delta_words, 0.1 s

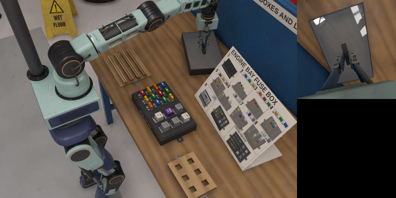R 277 1088 1232, 2 100 0, -100 2 -8, 15. Base. Camera 1156, 0 78 63, 100 1 0

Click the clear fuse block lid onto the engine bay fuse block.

R left 3 up 26 near 1 ccw 1 close 15 B500500500
